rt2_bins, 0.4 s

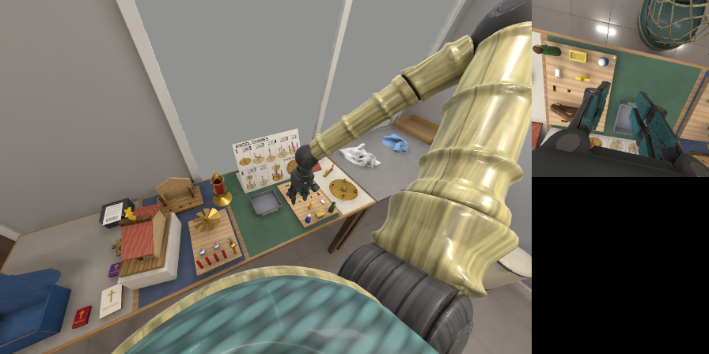R 479 -419 188, 1 1 -100, 19 98 2, 44. Base. Camera 119 -42 826, 60 -35 -72, -50 -86 0

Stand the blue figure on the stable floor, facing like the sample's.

0 93 91 61 128 128 143 156 128 128 128
